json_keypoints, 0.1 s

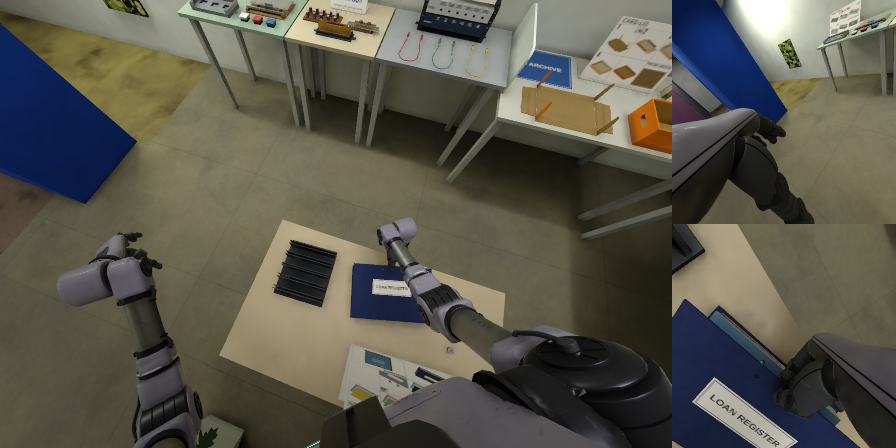R 288 -306 855, -78 28 -56, 52 -21 -83, 0, tips 15 39 124, 21 51 126, 5 51 125, -12 43 56, -28 40 51. L 575 432 1166, 14 -6 -99, -92 -39 -11, 96, tips 15 12 123, 26 -105 124, 5 -106 125, -16 -106 122, -40 -102 103. Base. Camera 212 -21 1820, 34 -14 -93, -37 -93 0
{"right": {"points": [381.1, -338.9, 922.4, 282.5, -303.5, 863.0, 292.9, -307.8, 846.5], "thumb": [14.7, 39.2, 123.5], "index": [20.8, 51.4, 125.9], "middle": [5.0, 51.1, 125.3], "ring": [-11.8, 42.8, 56.1], "little": [-27.7, 40.1, 50.8]}, "left": {"points": [558.4, 439.1, 1284.1, 522.0, 409.5, 1159.4, 628.2, 454.5, 1171.7], "thumb": [15.0, 12.0, 123.1], "index": [25.9, -105.5, 124.4], "middle": [5.0, -106.2, 125.3], "ring": [-16.1, -106.3, 121.7], "little": [-39.7, -102.0, 103.2]}, "base": [0.0, 0.0, 0.000]}

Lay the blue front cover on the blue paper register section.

{"right": {"points": [380.3, -338.7, 907.2, 284.7, -304.2, 842.6, 296.0, -308.6, 826.7], "thumb": [20.9, 76.4, 101.9], "index": [18.7, 27.6, 114.2], "middle": [5.0, 36.7, 116.6], "ring": [-11.6, 42.4, 56.0], "little": [-27.6, 40.2, 50.9]}, "left": {"points": [558.6, 439.1, 1284.3, 522.2, 409.5, 1159.6, 628.4, 454.5, 1171.8], "thumb": [15.0, 11.9, 123.1], "index": [25.9, -105.4, 124.4]}, "base": [-0.1, -0.2, 0.000]}
